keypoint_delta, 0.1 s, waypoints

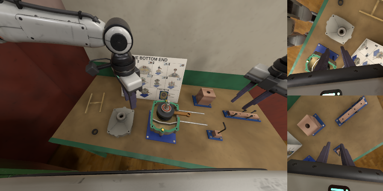R 442 361 251, 0 100 -1, 56 0 -83, 36. L -57 343 244, 0 100 0, -54 0 84, 42. Base. Camera 550, 0 77 63, 100 0 0

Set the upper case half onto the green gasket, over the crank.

R500500500 L464547506511500537489500463 B500500500
